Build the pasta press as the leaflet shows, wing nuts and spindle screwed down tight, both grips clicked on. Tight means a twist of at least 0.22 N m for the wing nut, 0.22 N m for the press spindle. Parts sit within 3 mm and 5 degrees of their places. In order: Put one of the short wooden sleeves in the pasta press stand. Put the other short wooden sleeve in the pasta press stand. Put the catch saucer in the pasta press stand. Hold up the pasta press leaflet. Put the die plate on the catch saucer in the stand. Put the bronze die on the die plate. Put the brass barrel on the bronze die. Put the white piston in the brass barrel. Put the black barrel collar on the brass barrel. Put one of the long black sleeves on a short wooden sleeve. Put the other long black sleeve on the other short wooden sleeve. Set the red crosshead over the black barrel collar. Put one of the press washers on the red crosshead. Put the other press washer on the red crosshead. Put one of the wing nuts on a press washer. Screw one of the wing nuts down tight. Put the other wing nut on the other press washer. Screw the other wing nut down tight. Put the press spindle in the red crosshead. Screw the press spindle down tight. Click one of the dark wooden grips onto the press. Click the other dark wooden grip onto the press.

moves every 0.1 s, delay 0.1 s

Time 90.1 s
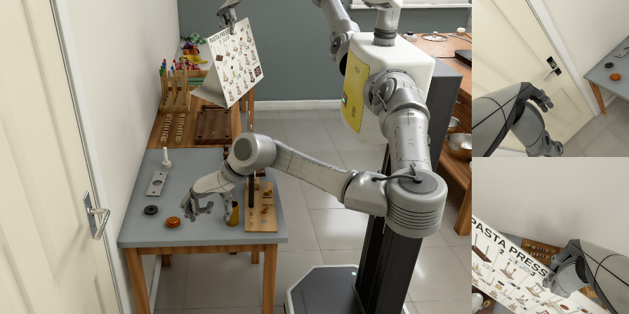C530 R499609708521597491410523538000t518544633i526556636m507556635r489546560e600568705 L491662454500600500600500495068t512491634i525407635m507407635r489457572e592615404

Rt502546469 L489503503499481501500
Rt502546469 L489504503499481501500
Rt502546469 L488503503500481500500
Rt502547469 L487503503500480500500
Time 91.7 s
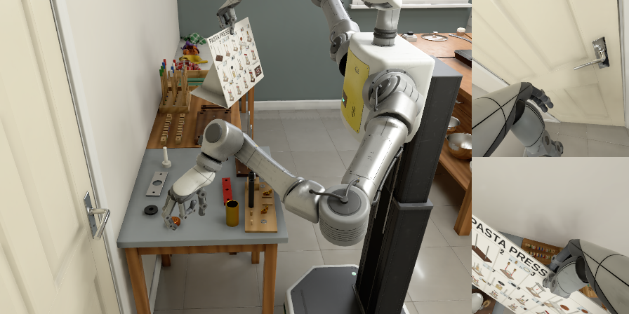C530 R499609708521597491410523538000t518544633i526556636m507556635r489546560e600567705 L476666458500600499579500561068t512491634i525407635m507407635r489457572e566634419

Rt501547469 L501500497
Rt501547469i491469481 L501500497
Rt501546469
Rt500546469
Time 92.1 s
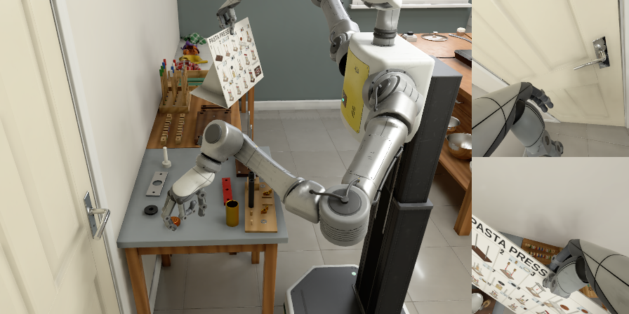C530 R499609708521597491410523538000t518544633i526556636m507556635r489546560e600567705 L476666457500600499579500561068t512491634i525407635m507407635r489457572e566634419

Rt500547469
Rt500547469 B500500498
Rt500547469 B501498490
Rt500547469 B502495478
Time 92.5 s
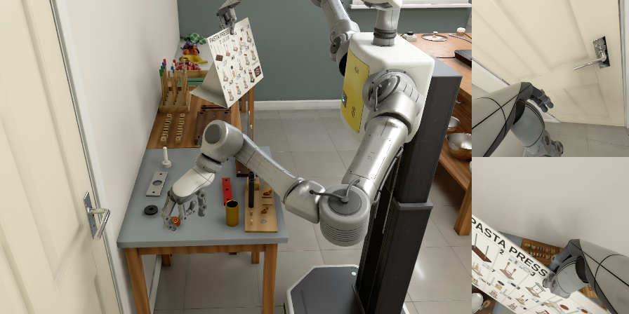C530 R499609708521597491410523538000t518544633i526556636m507556635r489546560e600567705 L476666458500600499580500561068t512491634i525407635m507407635r489457572e566634419

Rt500547469 B502493464
Rt500547469 B503490452
Rt500547469 B504488442
Rt500547469 B504486434
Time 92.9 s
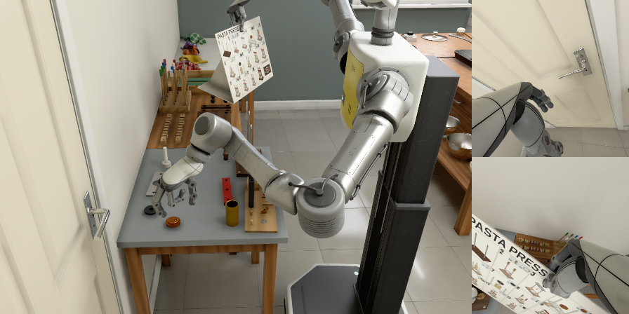C530 R513609722520597489414523546000t518544633i526556636m507556635r489546560e613567710 L466667475500600500585500553068t512491634i525407635m507407635r489457572e552634429

Rt500547469 B504485427
Rt500547469 B504484422
Rt500547469 B505484420
Rt500547469 B505483419
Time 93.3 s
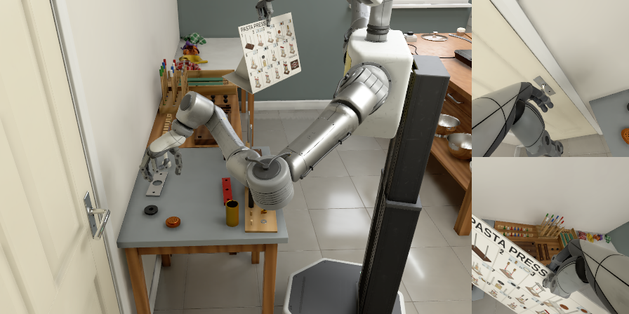C530 R547609749518597485425523562000t518544633i526556636m507556635r489546560e643567716 L451667516500600499594500535068t512491634i525407635m507407635r489457572e526634453

Rt500547469 B505484422
Rt500547469 B504485426
Rt500547469 B504486432
Rt500547469 B504487440
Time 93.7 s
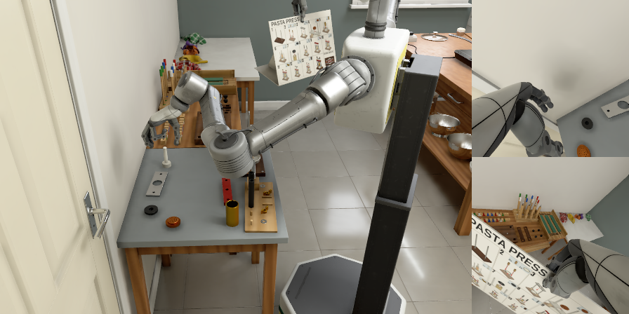C530 R590609770514597481441523577000t518544633i526556636m507556635r489546560e676567716 L444666565500600499599500513068t512491634i525407635m507407635r489457572e503634486

Rt500547469 B503490451
Rt499547469 B502493463
Rt499547469 B502495475
Rt499547469 B501497487
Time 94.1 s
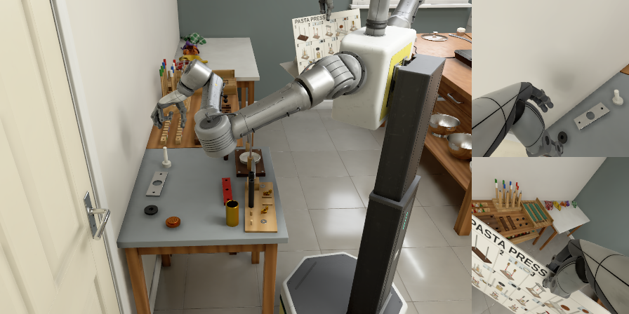C530 R621609778511597479453523585000t518544633i526556636m506556635r489546560e698567712 L446666596500600499600500498068t512491634i525407635m507407635r489457572e493634510

Rt499547469
Rt499547469
Rt499547469
Rt499547469
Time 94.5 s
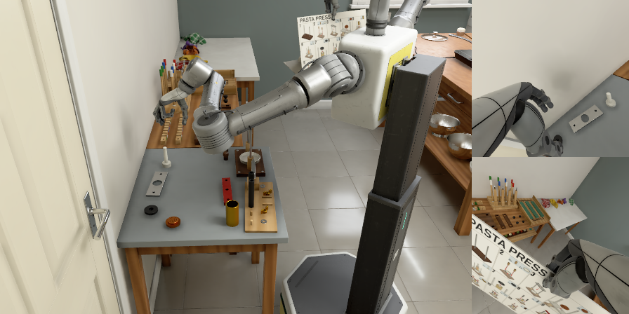C530 R625609778511597479455523586000t518544633i526556636m507556635r489546560e701567711 L447666601500600499600500496068t512491634i525407635m507407635r489457572e492634514

Rt499547469
Rt499547469
Rt499547469
Rt499547469
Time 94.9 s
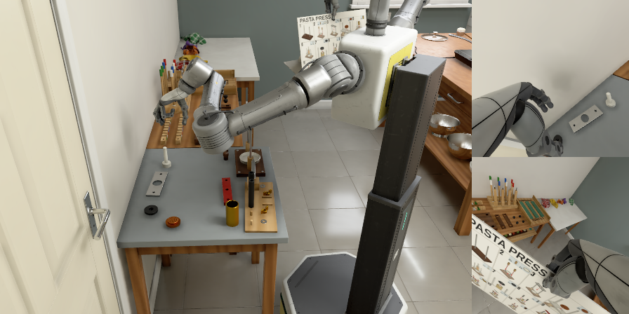C530 R625609779511597479455523586000t518544633i526556636m507556635r489546560e701567711 L447666601500600499600500496068t512491634i525407635m507407635r489457572e492634514

Rt499547469
Rt499547469
Rt499547469 Le498494499
Rt499547469i491469481 Le493475497
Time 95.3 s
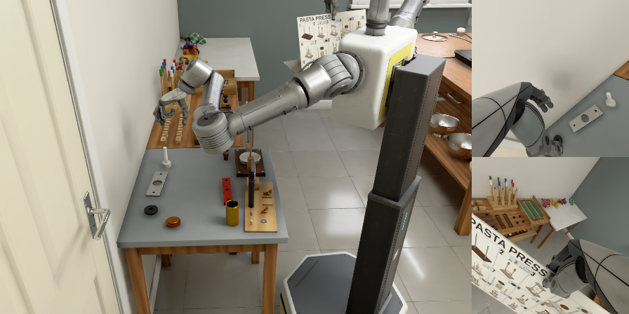C530 R625609778511597479455523586000t518544633i526556636m507556635r489546560e701567711 L447666601500600499600500496068t512491634i525407635m507407635r489457572e492634514

Rt499547469 Le490460495
Rt499547469 Le491456494
Rt499547469 Le492455498
Rt499547469 Le494457499
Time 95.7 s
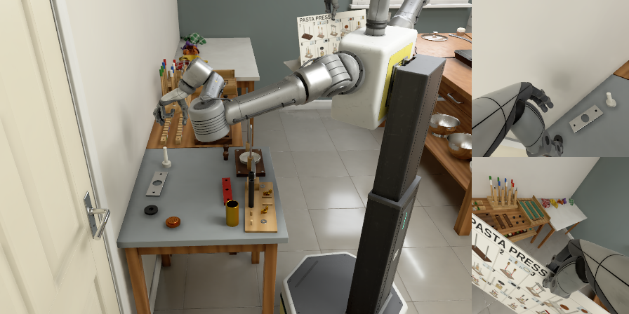C530 R625609779511597479455523586000t517544633i526556636m507556635r489546560e701567711 L447667601500600499600500496068t512491634i525407635m507407635r489457572e489620511

Rt499547469 Le495459502
Rt499547469 Le496462504
Rt499547469e499508505 Le497464507
Rt499547469 Le498465507
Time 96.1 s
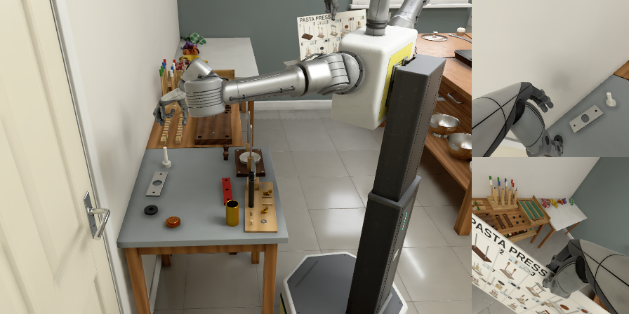C530 R625609778511597479455523586000t518544633i526556636m507556635r489546560e701567711 L447667601500600499600500496068t512491634i525407635m507407635r489457572e487603512

Rt499547469 Le498467511
Rt499547469e499505503 Le499468511
Rt499547469 Le500467512
Rt499547469 Le501469513
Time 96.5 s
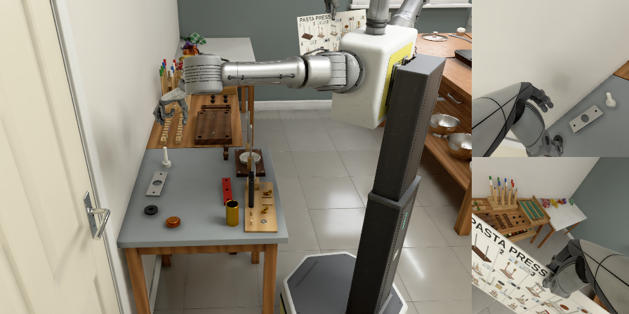C530 R625609779511597480455523586000t518544633i526556636m507556635r489546560e701566711 L447666601500600499600500496068t512491634i525407635m507407635r489457572e486589515

Rt499547469 Le500477513
Rt499547469
Rt499547469
Rt499547469
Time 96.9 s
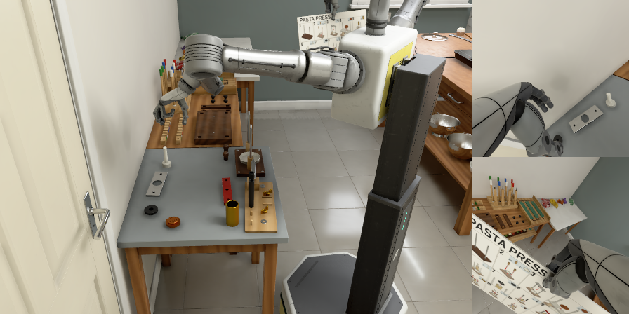C530 R625609779511597479455523586000t518544633i526556636m507556635r489546560e701567711 L447666601500600499600500496068t512491634i525407635m507407635r489457572e487579518

Rt499547469 L500499498
Rt499547469 L500500498
Rt499547469 L497508500
Rt499547469 L493519503
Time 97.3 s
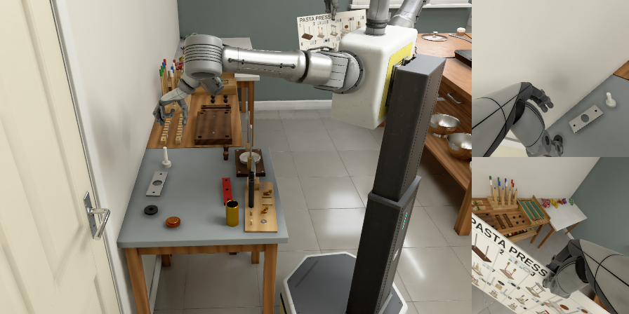C530 R625609778511597479455523586000t518544633i526556636m507556635r489546560e701567711 L447667601500600499600500496068t512491634i525407635m507407635r489457572e487580518

Rt499547469 L488532506
Rt499547469 L484542508e491523522
Rt499547469 L481549508e491527525
Rt499547469 L481551509
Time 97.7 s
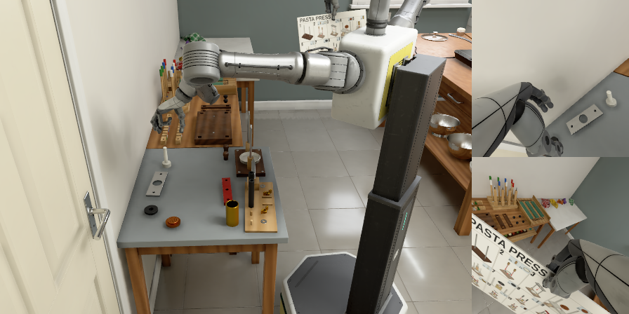C530 R625609779511597479455523586000t518544633i526556636m507556635r489546560e701567711 L442678603500600499600500496068t512491634i525407635m507407635r489457572e484586524

Rt499547469 L481551509
Rt499547469 L482551509
Rt499547469 L481550509e498539526
Rt499547469 L481551509501500501500e500539529
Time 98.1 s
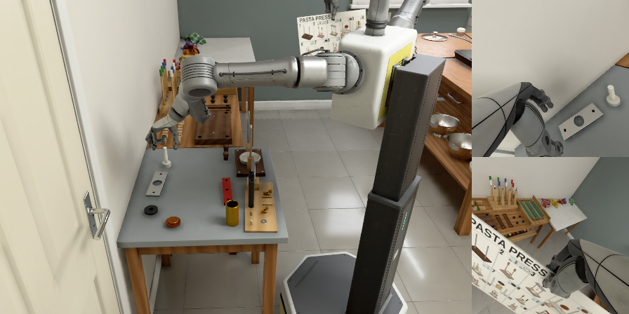C530 R625609779511597479455523586000t518544633i526556636m507556635r489546560e701567711 L434700608501600499600499496068t512491634i525407635m507407635r489457572e481601534

Rt499547469 L481551509e502542531
Rt499547469 L481551510e506544530
Rt499547469 L482549509e509545530
Rt499547469 L484546508e512544530
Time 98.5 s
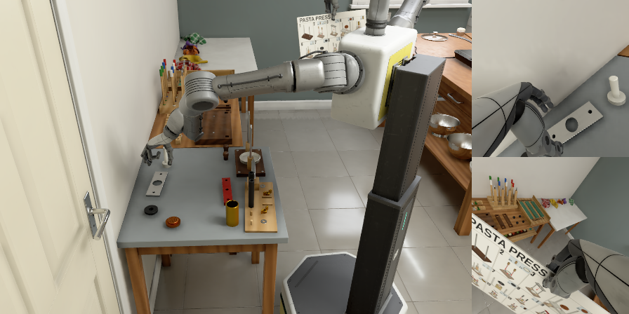C530 R625609779511597479455523586000t518544633i526556636m507556635r489546560e701567711 L426721612501600499600499496068t512491634i525407635m507407635r489457572e482617546

Rt499547469 L489538505e512538525
Rt499547469 L494528502e511529518
Rt499547469 L498515500501500501500
Rt499547469
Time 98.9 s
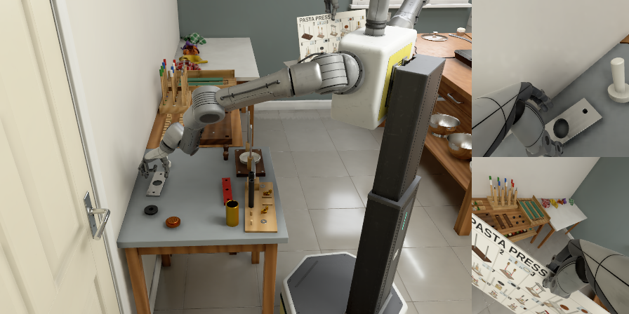C530 R625609779511597479455523586000t518544633i526556636m507556635r489546560e701567711 L421737615501600499600499496068t512491634i525407635m507407635r489457572e486631555

Rt499547469
Rt499547469
Rt499547469
Rt499547469
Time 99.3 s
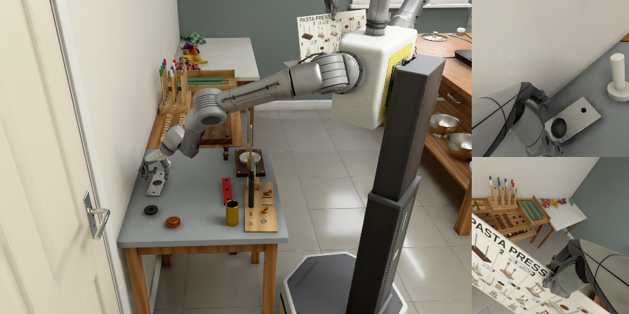C530 R625609779511597479455523586000t518544633i526556636m507556635r489546560e701567711 L421739615500600500600500496068t512491634i525407635m507407635r489457572e486633556

Rt499547469
Rt499547469
Rt499547469
Rt499547469 L500499499
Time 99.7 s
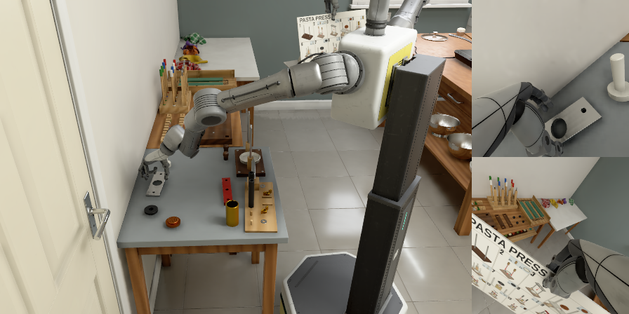C530 R625609779511597479455523586000t518544633i526556636m507556635r489546560e701567711 L421739615500600500600500496068t512491634i525407635m507407635r489457572e486633556

Rt499547469
Rt499547469
Rt499547469 L501502499
Rt499547469 L501510499
Rt499547469i491468480 L501517498
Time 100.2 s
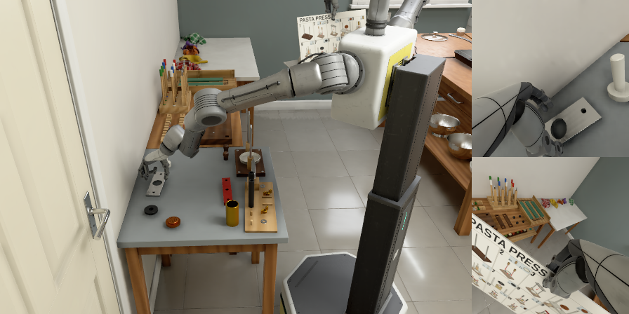C530 R625609779511597479455523586000t518544633i526556636m507556635r489546560e701567711 L421739615500600500600500496068t512491634i525407635m507407635r489457572e487633556

Rt499547469 L501518498
Rt499547469 L501513499
Rt499547469
Rt499547469 L501501498
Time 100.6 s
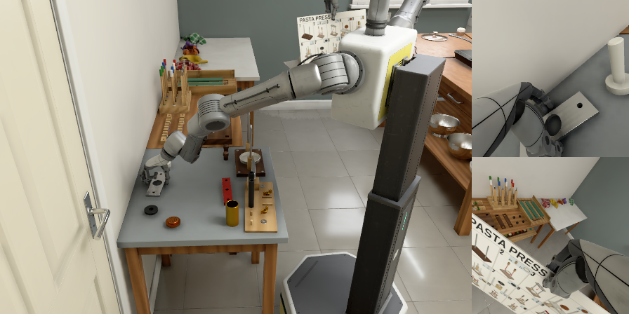C530 R625609779511597479455523586000t517544633i526556636m506556635r489546560e701567711 L421746615500600500600500495068t512491634i525407635m507407635r489457572e489639559

Rt499547469
Rt499547469
Rt499547469 Lt501496500i500503500m500503500
Rt499547469 Lt501494500i500506500m500505500
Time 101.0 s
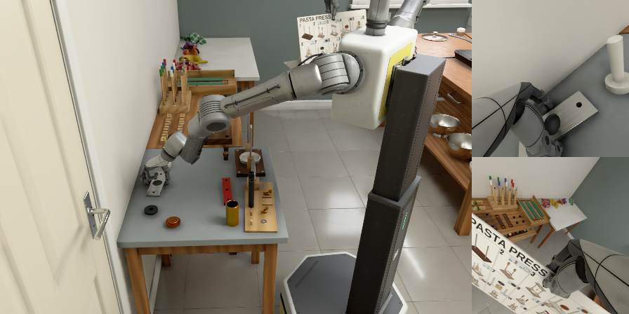C530 R625609779511597479455523586000t517544633i526556636m506556635r489546560e701567711 L421746615500600500600500496068t512491634i525407635m507407635r489457572e490640559

Rt499547469
Rt499547469 Lt501495500i500505500m500505500
Rt499547469 Lt501495500i500505500m500504500
Rt499547469 Lt500500501i500505500m500504500
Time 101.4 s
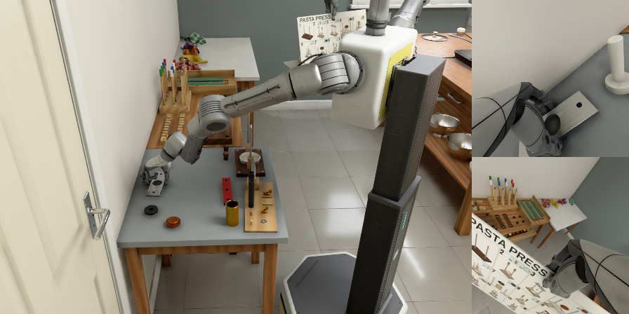C530 R625609779511597479455523586000t517544633i526556636m506556635r489546560e701567711 L421746615500600500600500496059t513487634i525411635m507411635r489457572e490640559

Rt499547469 Li500505500m500504500
Rt499547469 Lt500500501i500500501m500500501
Rt499547469 Lt500492499i500502500m500502500r500500499
Rt499547469 Lt501483498i500506500m500505499r500500497
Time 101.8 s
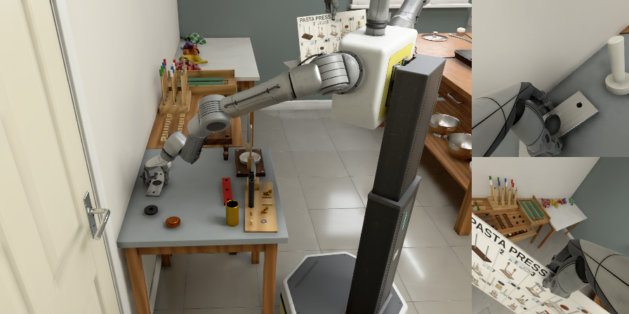C530 R625609779511597479455523586000t517544633i526556636m506556635r489546560e701567711 L421746615500600500600500496056t512486634i525414635m507414635r489457572e490639559

Rt499547469 Lt502476496i499510499m499510498
Rt499547469 Lt501479497r500500497
Rt499547469 L501499499t501478496i499513498m499512497r500500497
Rt499547469 L502493499t501478496r500500497
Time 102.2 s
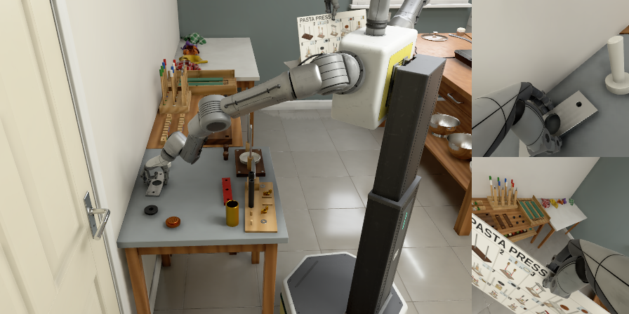C530 R625609779511597479455523586000t517544633i526556636m506556635r489546560e701567711 L421746615500600500600500496053t513483634i525414636m507414635r489457569e490640559

Rt499547469 L506486501t501478496r500500497
Rt499547469 L514479506t501477496m500511498r500500497e492480496
Rt499547469 L525474511t501477496r500499497e491476495
Rt499547469 L534468516t501477496r500499497e490474497
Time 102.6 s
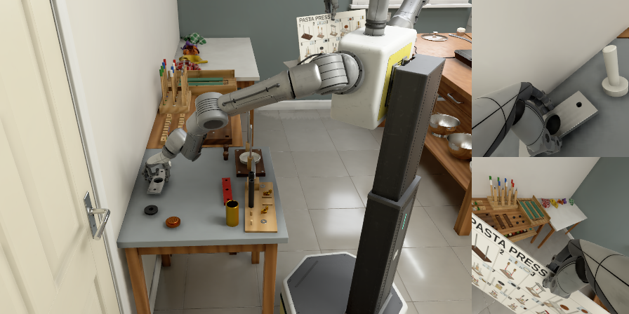C530 R625609779511597479455523586000t517544633i526556636m506556635r489546560e701567711 L423742617500600500600500496053t513483634i526415635m507414635r489457565e487635556

Rt499547469 L539465519500499500500t501477496e492474498
Rt499547469 L542464521t501477496r500499498e493475503
Rt499547469 L542463522500499499500t501477496e494476508
Rt499547469 L542463521500498499500t501477496r500499499e496479509
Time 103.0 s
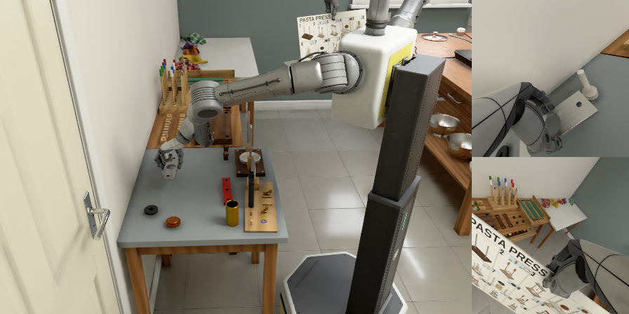C530 R625609779511597479455523586000t517544633i526556636m506556635r489546560e701567711 L438729625499600500600501497053t513483634i526415635m507415635r489455562e484624554

Rt499547469 L543463522t501477496r500498499e497479512
Rt499547469 L543463522499499499500t501477496e499482515
Rt499547469 L543464521499499499500t501477496e500483519
Rt499547469 L543463522t501477496e501483521
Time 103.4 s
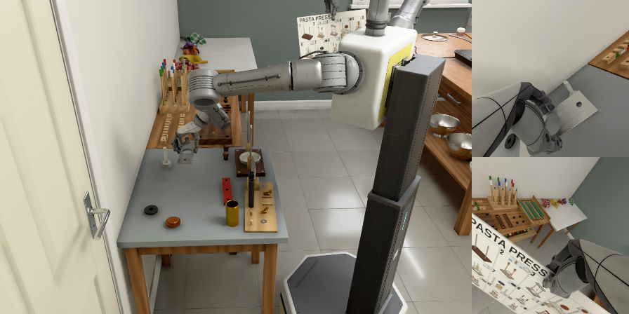C530 R625609779511597479455523586000t517544633i526556636m506556635r489546560e701567711 L455714634499600500600501499053t513483634i526415635m507415635r489453560e482615557

Rt499547469 L543464521500498499500t501477496e502484524
Rt499547469e499511505 L542463521t501477496e503483525
Rt499547469 L543463522t501477496e504483527
Rt499547469 L543463522499499500500t501477496e506483530
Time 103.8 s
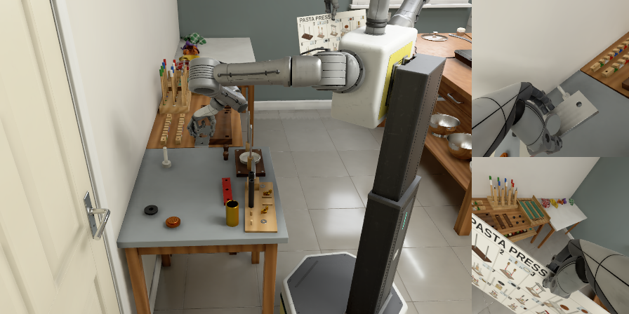C530 R625609779511597479455523586000t517544633i526556636m506556635r489546560e701566711 L473700643499600500600501501053t513483634i526415635m507415635r489453560e483608565

Rt499547469 L543463522499498500500t501477496e508485532
Rt499547469 L544464521t501477496e509486531
Rt499547469 L547469518500499499500t501477496e510487533
Rt499547469 L552476515500499499500t501477496e512491535
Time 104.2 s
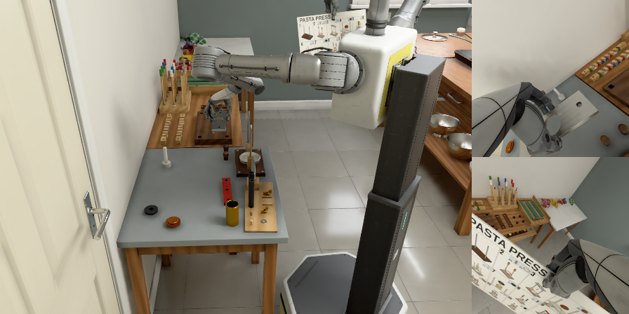C530 R625609779511597479455523586000t517544633i526556636m506556635r489546560e701567711 L490685653499600500600501503053t513483634i526415635m507415635r489453560e485602576

Rt499547469 L555485511t501477496e514498536
Rt499547469 L555495506499499500500t501477496e516507534
Rt499547469 L549502502t501477496e516509531
Rt499547469 L534509500t501477496
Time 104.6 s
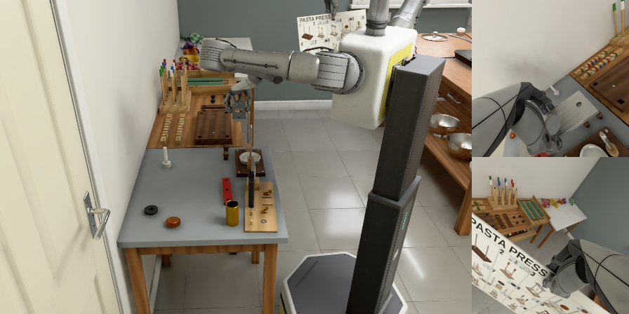C530 R625609779511597479455523586000t517544633i526556636m506556635r489546560e701568711 L512679658499600500600501504053t513483634i526415635m507415635r489453560e491600589

Rt499547469 L518510499t501477496
Rt499547469 L507507498t501477496
Rt499547469 Lt501477496
Rt499547469 Lt501477496
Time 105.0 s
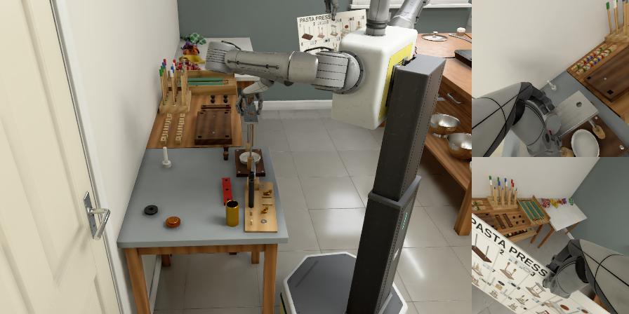C530 R625609779511597479455523586000t517544633i526556636m506556635r489546560e701567711 L521683658499600499600501505053t513484634i526415635m507415635r489453560e494604595

Rt499547469 Lt501477496
Rt499547469 L500499498t501477496
Rt499547469 L500502498500499499500t501477496
Rt499547469 L500505498t501477496
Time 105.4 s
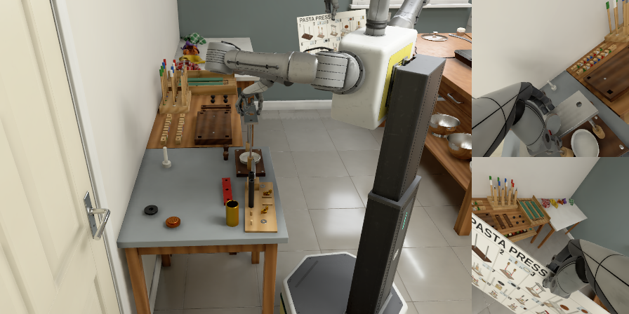C530 R625609779511597479455523586000t517544633i526556636m506556635r489546560e701567711 L521683658500600499600500505053t513484634i526415635m507415635r489453560e494604595

Rt499547469 L500508498t501477496
Rt499547469 L500509498t501477496
Rt499547469 L501510498t501477496
Rt499547469 L501510498t500477496
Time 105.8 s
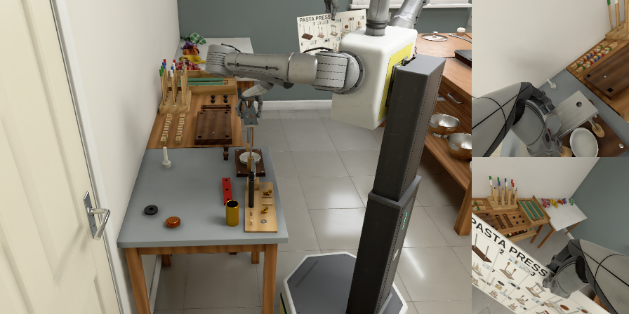C530 R625609779511597479455523586000t517544633i526556636m506556635r489546560e701567711 L521686658501600499600500506053t513484634i526415635m507415635r489453560e494607595

Rt499547469 L500510498t500477496
Rt499547469 L500508498t500477495
Rt499547469 L500504498t500477495
Rt499547469 Lt500477496
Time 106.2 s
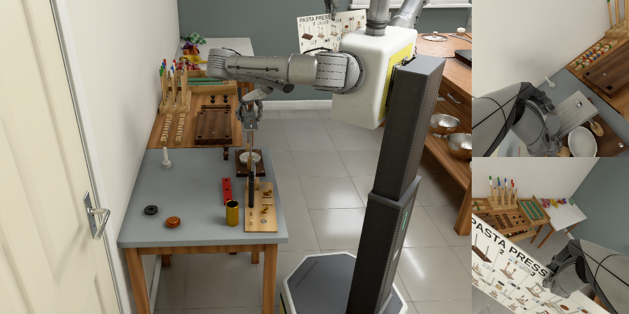C530 R625609779511597479455523586000t517544633i526556636m506556635r489546560e701567711 L521691658500600499600500506053t513484634i526415635m507415635r489453560e495610595

Rt499547469 Lt500477496
Rt499547469 Lt500477496
Rt499547469 L501503498t500477496
Rt499547469 L500513498t500477496e504508504
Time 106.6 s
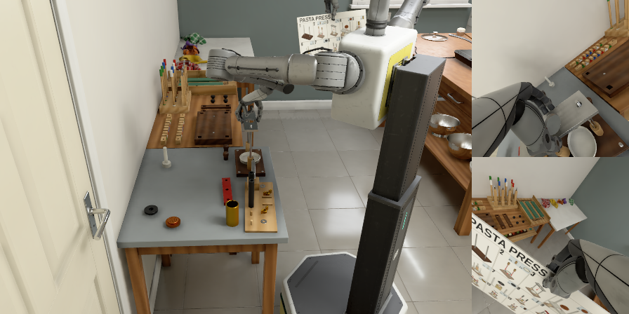C530 R625609779511597479455523586000t517544633i526556636m506556635r489546560e701567711 L521691658500600499600500506053t513483634i526415635m507415635r489453560e495610595

Rt499547469 L500526499t500477496e506516505
Rt499547469 L500539499t500477496e508525505
Rt499547469 L501548498t500477496e510531505
Rt499547469 L500549498t500477496
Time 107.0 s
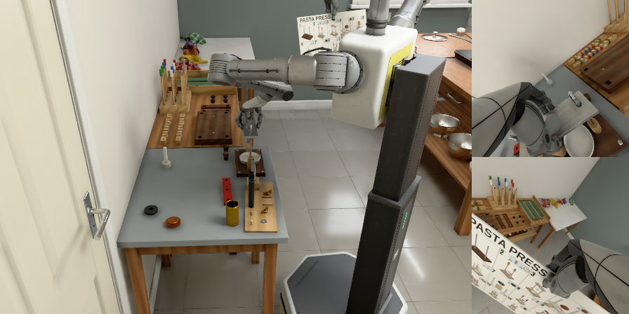C530 R625609779511597479455523586000t517544633i526556636m506556635r489546560e701567711 L521702658501600499600500506053t513484634i526415635m507415635r489453560e496616596

Rt499547469 L500543498t500477496
Rt499547469 L501533498t500477496
Rt499547469 L500524498t500477496
Rt499547469 L500517498t500477496e506511503
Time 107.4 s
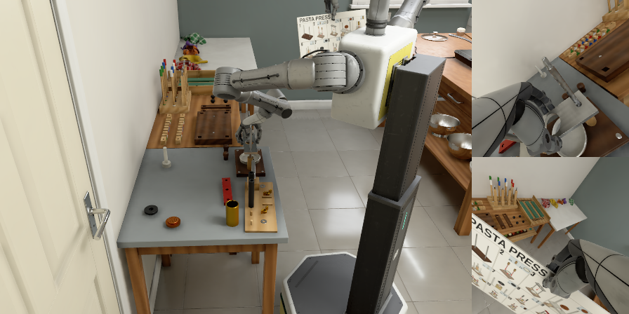C530 R625609779511597479455523586000t517544633i526556636m506556635r489546560e701567711 L521720658501600499600500506053t513484634i526415635m507415635r489453560e500628597

Rt499547469 L500510498t500477496e504506503
Rt499547469 L501504499t500477496e503502503
Rt499547469 Lt500477496
Rt499547469 Lt500477496
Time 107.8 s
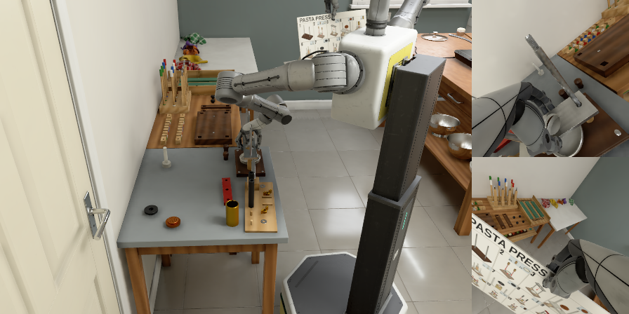C530 R625609779511597479455523586000t517544633i526556636m506556635r489546560e701567711 L521726658500600499600500505053t513484634i526415635m507415635r489453560e502632597

Rt499547469 L500499498t500477496
Rt499547469 Lt500486498i499507499m500507498
Rt499547469 Lt500498500i500501500m500501500
Rt499547469 Lt500501500i500499500m500499500
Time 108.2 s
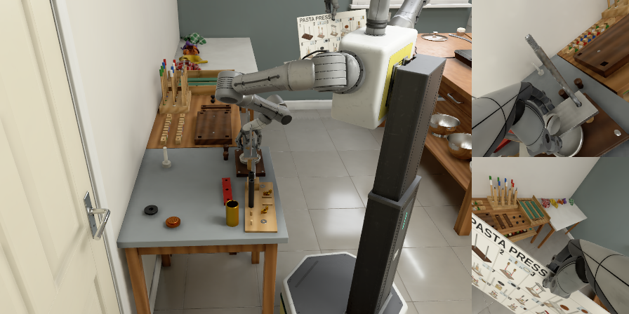C530 R625609779511597479455523586000t517544633i526556636m506556635r489546560e701567711 L521726658500600499600500505053t513484634i526415635m507415635r489453560e502632597

Rt499547469
Rt499547469 Lt500500499i500499500m500499500
Rt499547469 Lt500501500i500499500m500499500
Rt499547469 Lt499503500i500496500m500496500
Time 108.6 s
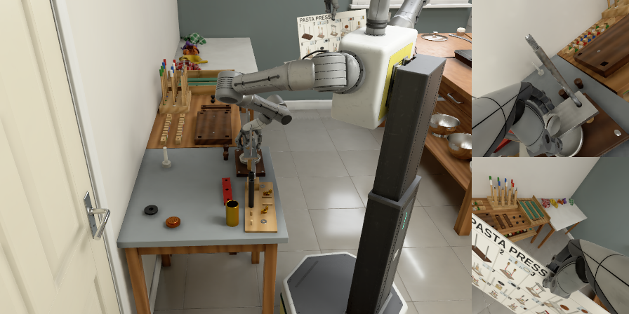C530 R625609779511597479455523586000t517544633i526556636m506556635r489546560e701567711 L521726658500600499600500505057t513486634i526413635m507413635r489453560e502631597

Rt499547469 Lt499507500i500493500m500493500r500502504
Rt499547469 Lt499505500i500494500m500495500r500501505
Rt499547469 Li500497500r500501506
Rt499547469 Lr500501506
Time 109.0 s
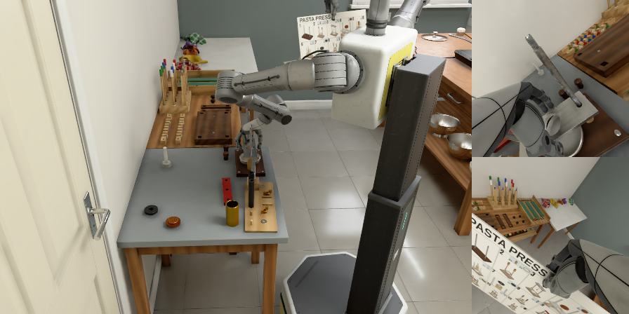C530 R625609779511597479455523586000t517544633i526556636m506556635r489546560e701567711 L521726658500600499600500505069t512492634i526407635m507407635r489454564e502631597

Rt499547469 Lr500501505
Rt499547469 L500496498t500499500r500502504
Rt499547469 L498489498
Rt499547469 L493480499r500501502
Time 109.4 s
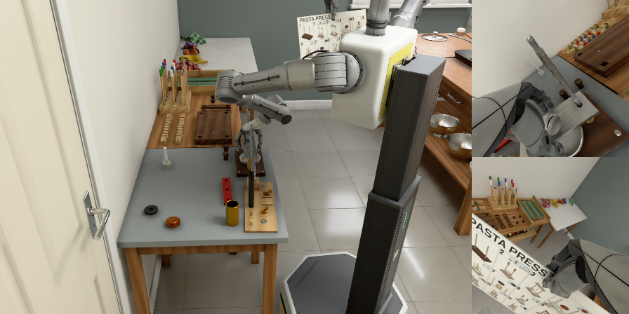C530 R625609779511597479455523586000t517544633i526556636m506556635r489546560e701567711 L521725658500600499600500505069t512492634i526407635m507407635r489456570e502631597

Rt499547469 L484472498r500500501
Rt499547469 L475467495e484473489
Rt499547469 L466466488e480468482
Rt499547469 L463469479
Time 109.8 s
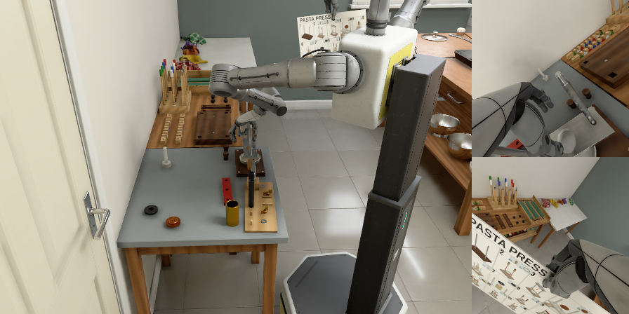C530 R625609779511597479455523586000t517544633i526556636m506556635r489546560e701567711 L513713657500600499600500505069t512492634i526407635m507407635r489457571e497624594

Rt499547469 L465480466
Rt499547469 L468491455e479486457
Rt499547469 L471497450e482488456
Rt499547469 L472499449e485490455
